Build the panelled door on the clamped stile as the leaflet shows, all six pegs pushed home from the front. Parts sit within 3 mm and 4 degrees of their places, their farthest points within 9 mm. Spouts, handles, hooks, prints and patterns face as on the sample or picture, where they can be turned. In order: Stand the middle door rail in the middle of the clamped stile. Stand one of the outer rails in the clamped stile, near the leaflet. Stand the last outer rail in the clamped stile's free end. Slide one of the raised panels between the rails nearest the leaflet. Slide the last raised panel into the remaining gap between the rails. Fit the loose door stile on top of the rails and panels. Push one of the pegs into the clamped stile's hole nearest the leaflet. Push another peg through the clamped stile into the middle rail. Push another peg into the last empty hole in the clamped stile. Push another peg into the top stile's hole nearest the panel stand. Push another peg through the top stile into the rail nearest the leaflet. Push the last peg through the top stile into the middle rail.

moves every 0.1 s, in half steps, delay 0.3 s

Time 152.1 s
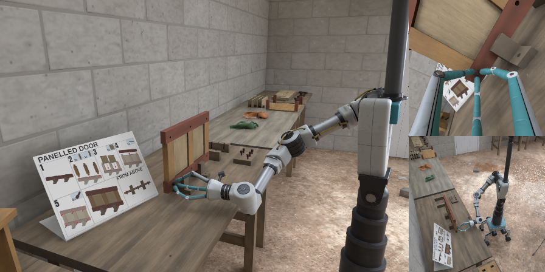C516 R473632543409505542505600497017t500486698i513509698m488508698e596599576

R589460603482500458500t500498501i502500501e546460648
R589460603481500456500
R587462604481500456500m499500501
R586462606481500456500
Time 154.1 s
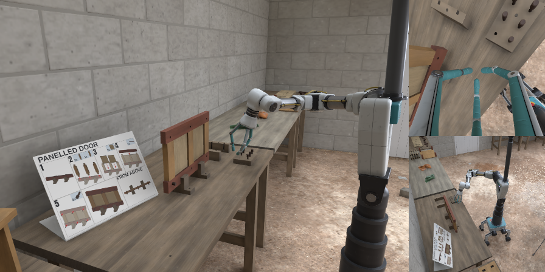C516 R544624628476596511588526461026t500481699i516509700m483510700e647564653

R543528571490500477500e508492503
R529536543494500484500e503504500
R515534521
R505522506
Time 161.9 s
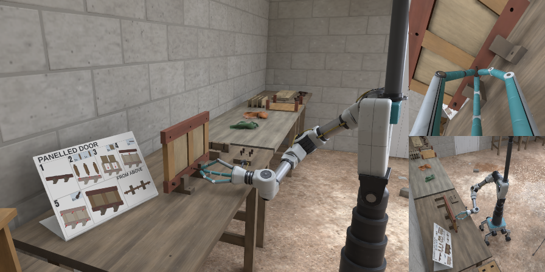C516 R498632580408501538500600500007t500489698i508505699m491505699e624611615

R485498505t500520492i472483485
R487498503
R488496505
R485496507t500521492i471483485m530481483
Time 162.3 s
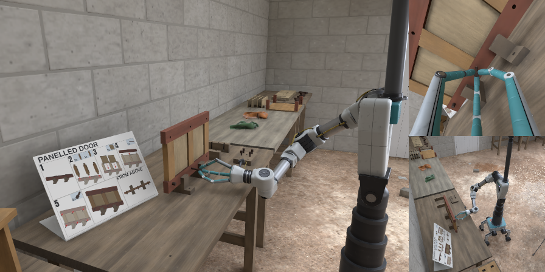C516 R496633581407501536501600500007t500489698i508505699m491505699e624610617

R482496510i470483484m531480482
R478498511t500523491i469482483m532480482
R478498511
R476498512
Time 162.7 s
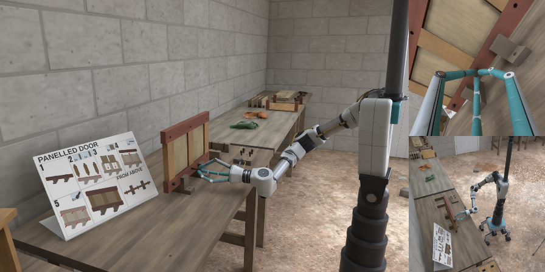C516 R495632582407501536501600500007t500489698i508504698m492504698e624609617

R473498515t500525490m532482483
R471498515
R471498515
R471498515
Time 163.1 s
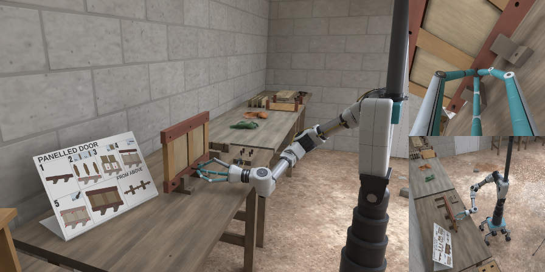C516 R493632583407501536501600500007t500489698i508504698m491504698e623609616

R471498515
R473498515
R472498516e486488496
R472498516e485486497
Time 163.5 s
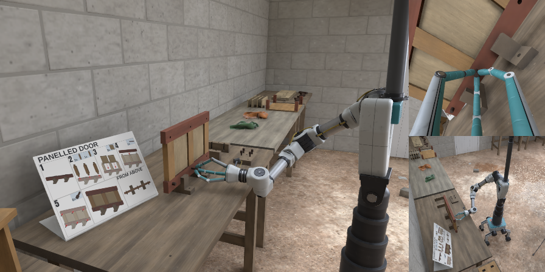C516 R491632583407501536501600500007t500489698i508504698m492505698e622608615

R471498515
R469498516
R470498518500502500500
R470496518
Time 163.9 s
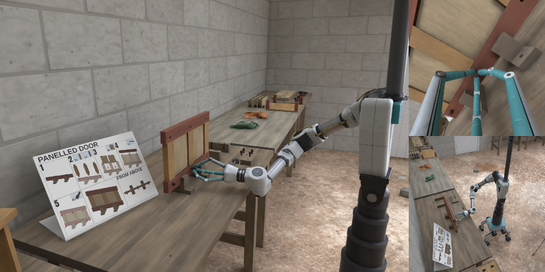C516 R489632584407501536501600500007t500489698i508504698m492505698e621607615

R473496518
hold
hold
hold
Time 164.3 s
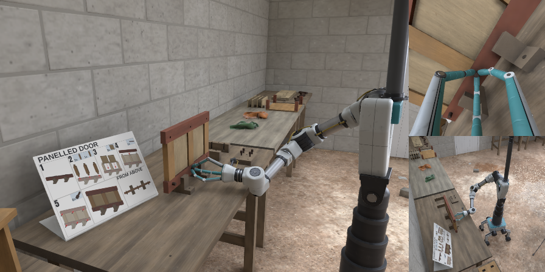C516 R487632585407501536501600500007t500489698i508504698m492505698e620607614

R485498510
R494498505t500519493i476486489m525486488
R500498500t500506498i492495497m509495497
R503498497500500500500t500499500i501500500m500500501
R505498496t500499500i501500500m499500500
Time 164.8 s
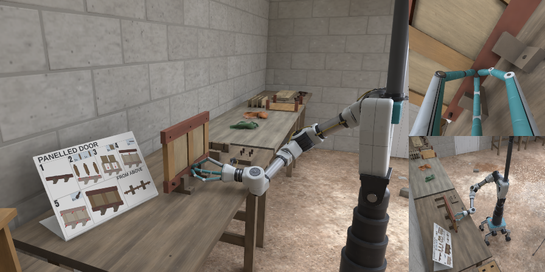C516 R487632585407501536501600500007t500489698i507504698m491505698e620607615

R505496496m500500499
R516496491i500500499m500500499
R531496490499500498500t500497500i503502500m497502500
R551492495496500493500t500496500i503502500m497502500
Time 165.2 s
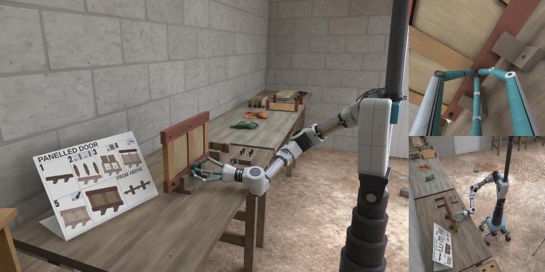C516 R487632585407501536501600500011t500487698i509505698m489506699e620607615

R567484508494500484500i504502501m497502500
R576476533489500472500t500498501i504502501m497502500e551474572
R576468551487502464500t500498501i503502501e555456585
R573462566485502458500i502502501m498501501e557442591
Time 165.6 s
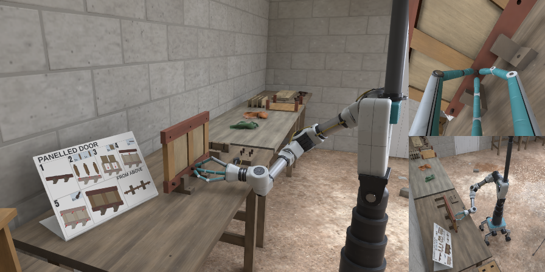C516 R492632584407504536503600498018t500484698i512507698m486508699e622608617

R573462569482500455500i502501501e557434588
R574462571481500453500t500499500e556426584
R575462572481500453500e557418578
R573464572482502452500
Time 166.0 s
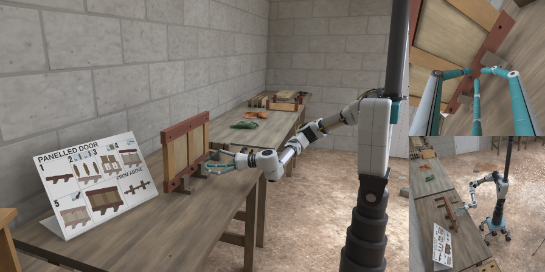C516 R505629593410525535523597490024t500482699i516509699m484510699e631602629

R570466575482502452500
R567470577482502452500
R565474581482500452500
R562476584482500452500
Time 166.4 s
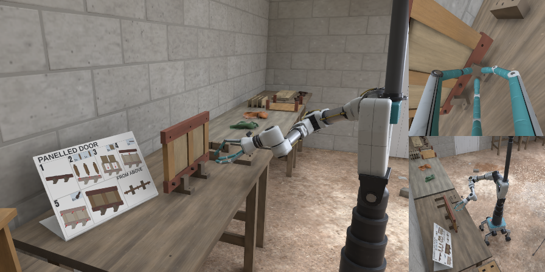C516 R519625607421553531549584479026t500481699i517509700m483510700e642586645

R559480589482500452500
R553484592479502452500
R549488597479502452500
R545492601479502452500
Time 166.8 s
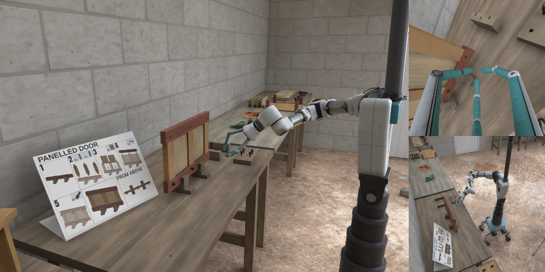C516 R529623619436572526567569472026t500481699i517509700m483510700e649576651

R543498605481500450500
R539500606481500453500
R537504608481500453500
R535504608481502453500
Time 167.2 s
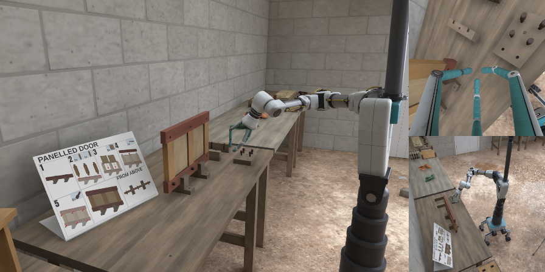C516 R538623635458589517582546465026t500481699i517509700m483510700e654564655

R535508605482502455500
R529516589485502461500
R525528568490500469500
R517534544494500481500
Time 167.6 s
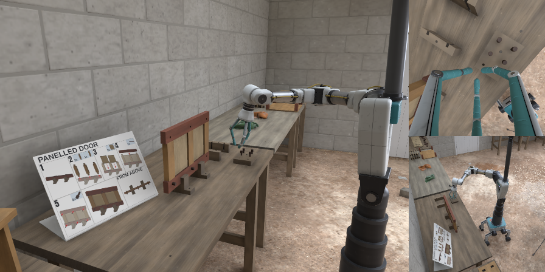C516 R547624654486599505591515461026t500481699i517509700m483510700e649557654

R510534523498500489500e481508490
R505524509
hold
hold
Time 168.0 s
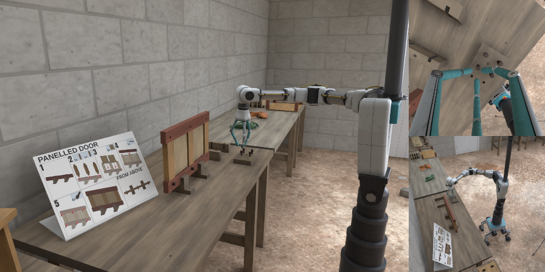C516 R551629663499600500592501461026t500481699i517509700m483510700e644557652

hold
hold
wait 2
R502508496
R500520494501500502500
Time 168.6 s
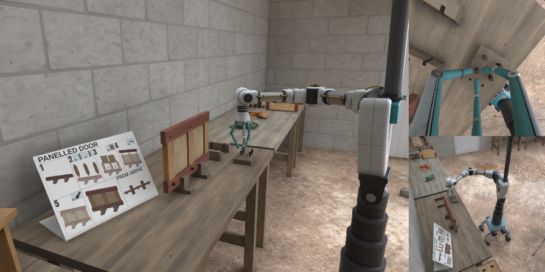C516 R551632664500600500592499461026t500481699i517509700m483510700e642557651

R500528494
R502528496
R502518496
hold
hold
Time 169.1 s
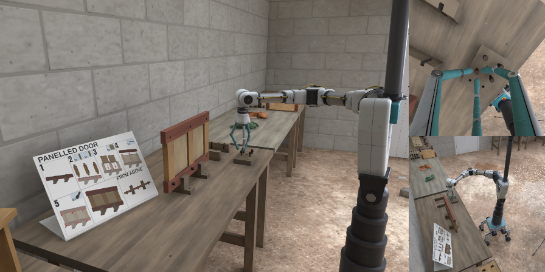C516 R551634664500600500592500461026t500481699i517509700m483510700e643559651

Rt500502501i497499500m503498500
Rt500507501i495498500m505497500
Rt500505500i495497500m505497500
Rt500506500i495497500m505497500
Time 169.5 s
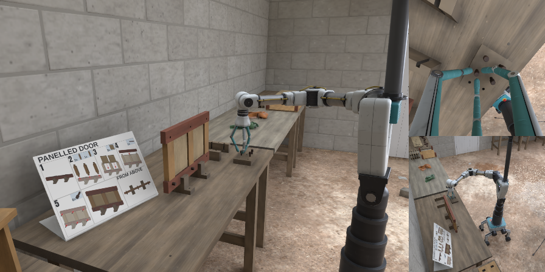C516 R551637664500600500592500461026t500481699i517509700m483510700e643560651

Rt500504498i496497498m504497498
Rt500513496i486492494m515491494
Rt500521492i476486488m525486488
Rt500523490i473484486m528484486
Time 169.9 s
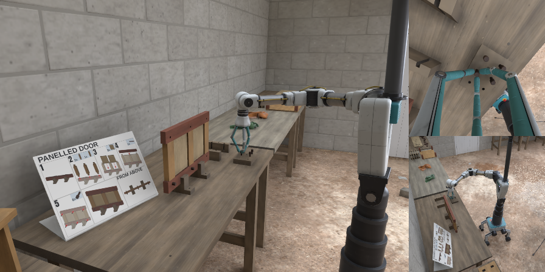C516 R551637664500600500592500461013t500487700i511507700m489506700e643560651

Rt500521491m526484486
Rt500519493i475484488m524485488
Ri475484487
Rt500519492i474483487m525485487
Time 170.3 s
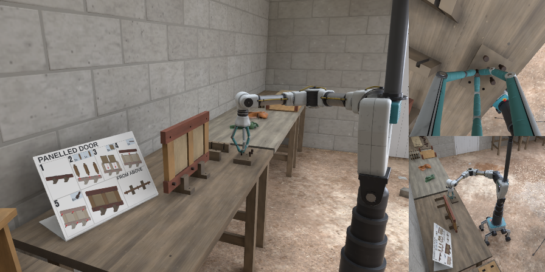C516 R551637664500600500592500461008t500491698i509506699m492506699e643560651

hold
R502490499t500518493i475484488m524486488
R500478497
R500458497501500502500
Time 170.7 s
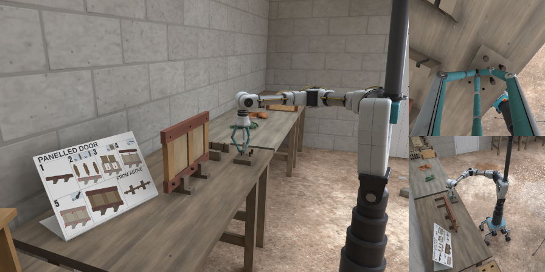C516 R551637664500600500592500461007t500491698i509506699m492506699e643560651

R499436493501500504500
R500432484503500510500
R498444470510500521500e547484518
R498464457513500531500e565496523
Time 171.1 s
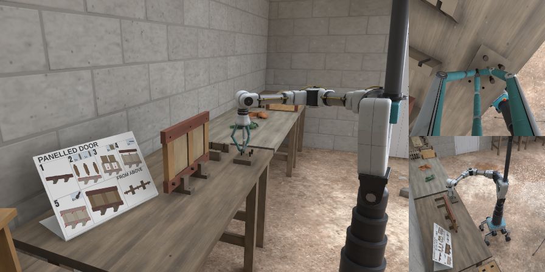C516 R551635664500600500592500461008t500491698i509506699m492506699e643559651

R494476447517500538500e576506524
R494484441518500542500
R493488440517500544500
R493490437517500544500
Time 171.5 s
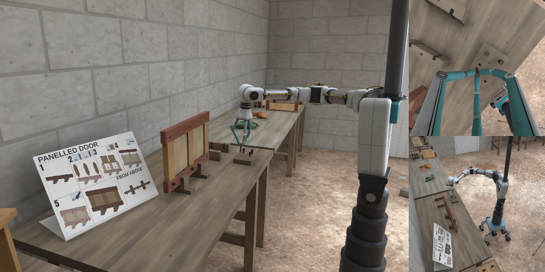C516 R550626661490599505591511461008t500491698i509506699m492506699e649556654

R492492438517498544500
R489496438518498545500
R486500441518498545500
R483502443518500545500
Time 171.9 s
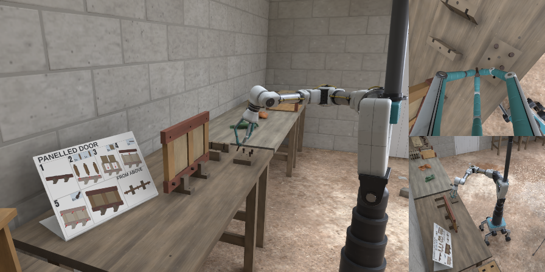C516 R547623653467593515586536463008t500491698i509506699m492506699e661559657

R480504443518500545500
R477508446518500545500
R474512448518498545500
R470516450519498547500
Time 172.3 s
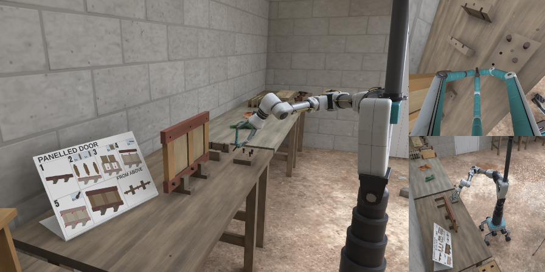C516 R543622643443578525572562469008t500491698i509506699m492506699e669568657

R468520451519498547500
R465522453519500547500
R462526453519500547500
R459528456519500547500
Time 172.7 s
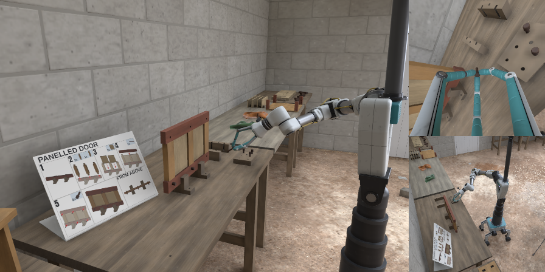C516 R538623637428562532557579476008t500491698i509506699m492506699e671577655

R458530457519498547500
R458530457519498547500e478580453
R459530459519498544500
R458530460517498541500
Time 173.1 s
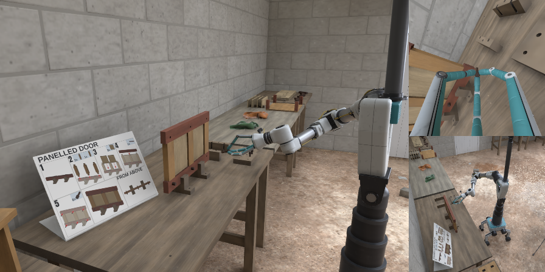C516 R530627630414535538532594486007t500491698i509506699m492506699e668596648

R457526466514498535500
R458520473511500525500
R462512483507500515500
R471506491504500507500
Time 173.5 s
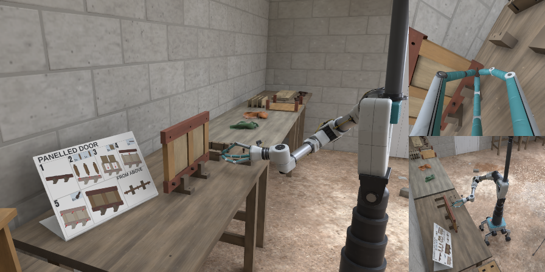C516 R523630625409513539511599495007t500491698i509506699m492506699e664605642

R482502497
hold
hold
hold
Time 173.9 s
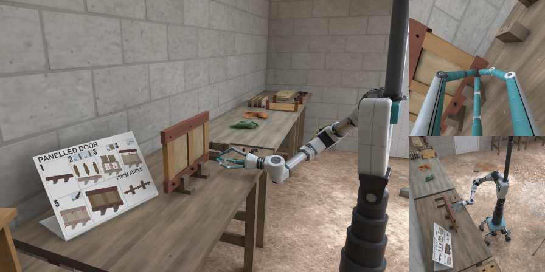C516 R517632622408500540500600499007t500491698i509506699m492506699e658610636

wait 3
R500496497502498499500
R497494497499498496500
R494492500499496493500
R491492502
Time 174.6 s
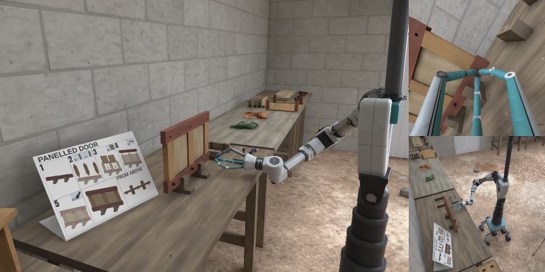C516 R516632622408500539500600500007t500491698i509506699m492506699e657611636

R490494503499498496500
R487496503
R487496503
R487496503
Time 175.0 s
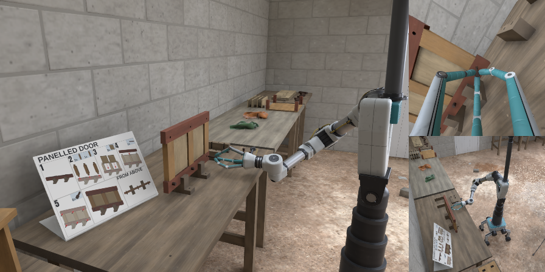C516 R515632622407503538503600499007t500491698i509506699m492506699e657609637

R487496503
R485496505i474484487m525486488
R482496507
R481498509
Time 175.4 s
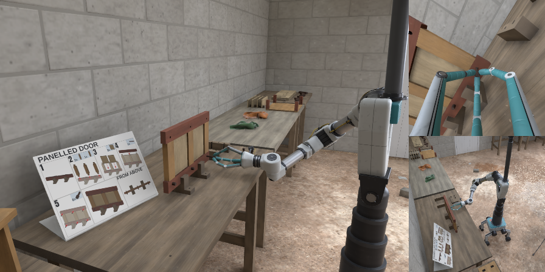C516 R513632623407504538503600499007t500491698i509506699m492506698e656609637

R481498509
R477498510t501519492i473483486m526485487
R474496512
R472496511t501520492i472482485m528484486
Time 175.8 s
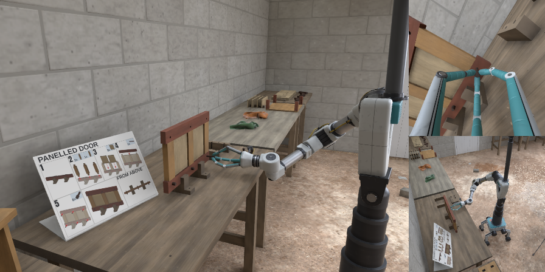C516 R512632623407504538504600499007t500491698i509506698m492506698e655609637

R474496512t501522491i469480483m530483484
R475496511t501523491m531483484
R475496511
R474496509
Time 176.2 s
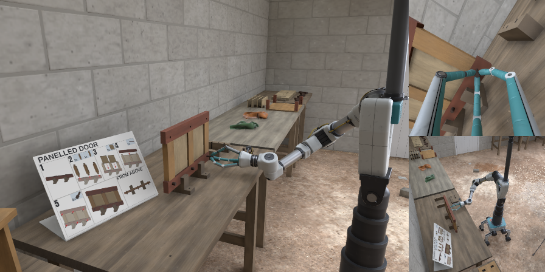C516 R510632624407504537504600499007t500491698i509506698m492506698e654609636

R472496511t500525490i469481484m530481484
R471496512
R472496514
R472496514
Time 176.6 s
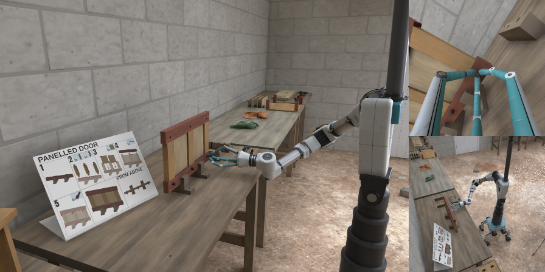C516 R508632625407504537504600498007t500491698i509506698m492506698e653609636

R472494514
R472494514500502500500
R476494512
hold
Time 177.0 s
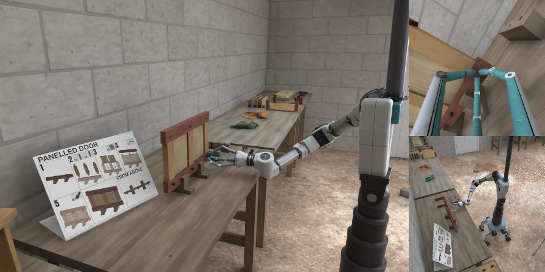C516 R505632626407504537504600499007t500491698i509506698m492505698e651608635

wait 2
R487496506
R494496502t500518493i476485489m523486489
R500496500t500506498i492495497m508495497
R505496496500500500500t500499500i500501500m499500500e507494508
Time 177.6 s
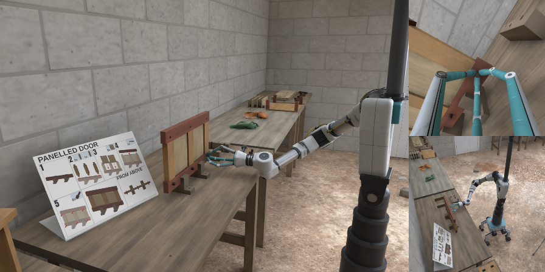C516 R504632626408504538504600498007t500491698i509506698m492506698e650609635

R505496496t500499500i501501500m499500500
R506496495
R516498491m500500499
R529496488499500498500t500496500i503501500m497502500
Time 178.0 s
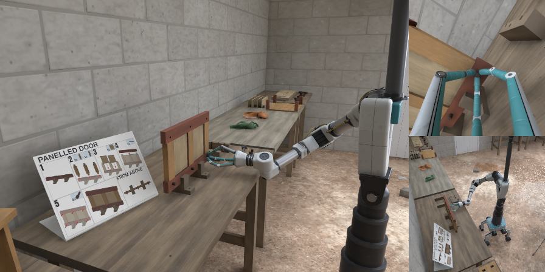C516 R505632626408504538504600498010t500490698i510507698m491506698e651609635

R548492488496500493500t500493500i505502500m495503500
R560484493494500484500t500493501i505502501m494503501
R563476506491500474500i503501501
R561468519486500465500
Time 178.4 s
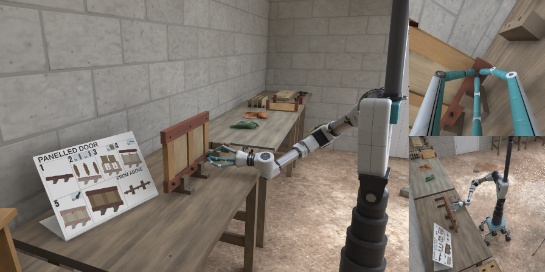C516 R507632626408505538504600498013t500488698i511508698m489507698e652608636

R559464526483500459500
R556464528482500455500
R556466528482500455500t500499501
R556466528481500453500
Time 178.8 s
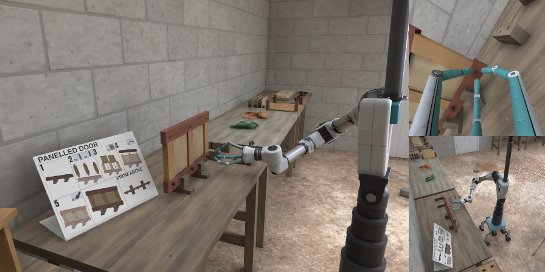C516 R517629627410521537519598491026t500481699i516510699m483510699e662600644

R557468530481500453500
R556468531482500452500
R554472532482500452500
R553474534482500452500
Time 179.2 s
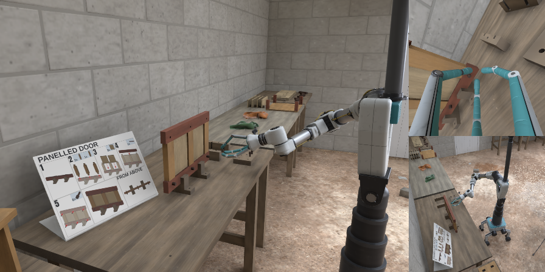C516 R527626632418546534542589482026t500480700i516510700m483510699e666586652

R553478537481502453500
R551480538481502453500
R548486540479502452500e494426511
R547490542479500452500
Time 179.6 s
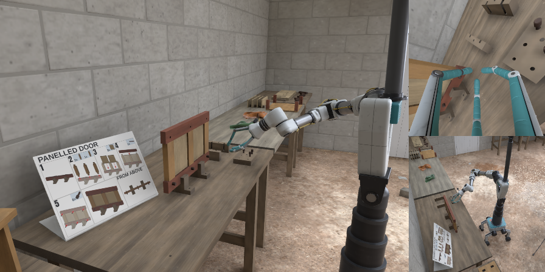C516 R537623638433568528563573474026t500480700i516510700m483510699e668572656

R545494543479500452500
R546498545481500453500
R545500546481500453500
R543502547481500453500
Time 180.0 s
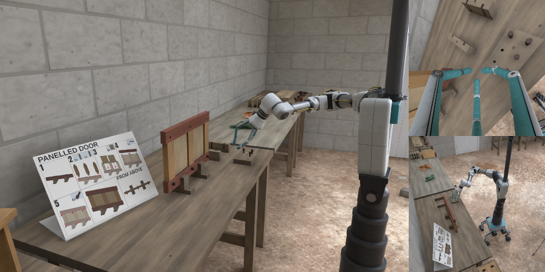C516 R545622644450584521577554467026t500480700i516510700m483510699e667563657

R542504546482500455500
R541508544483500456500
R534518537486500462500
R528528529487500469500
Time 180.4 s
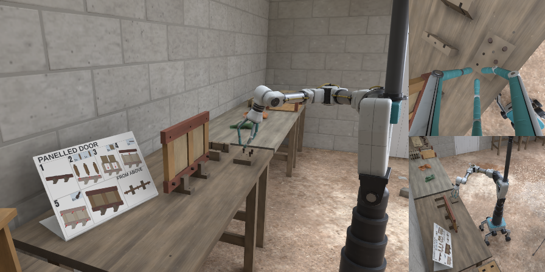C516 R555624652477597510589525462026t500480700i516510700m483510699e662556657

R518536518493500480500
R512534508
R507522502
hold
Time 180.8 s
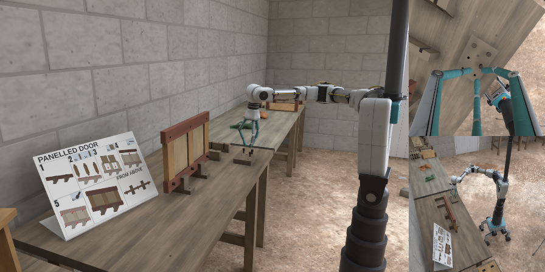C516 R561627657495600502592505461026t500480700i516510700m483510699e656555656

hold
R500500497
hold
R500498497
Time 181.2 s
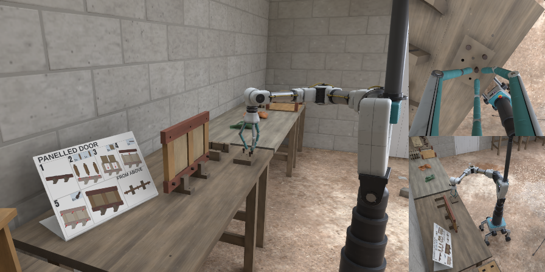C516 R563631659500600500592500461026t500480700i516510700m483510699e655557656

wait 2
R500508497
R500520497e497504500
R500528497499500498500
R500528497
